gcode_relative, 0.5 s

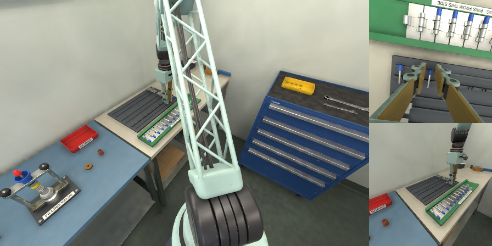R 666 -547 56, 0 0 -100, -3 100 0, 26. Camera 27 144 726, 42 -58 -70, -81 -58 0

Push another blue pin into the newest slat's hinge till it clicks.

G91 G1 X0.9 Y0.5 Z-16.3 A0.0 B0.0 C0.0 S0.0
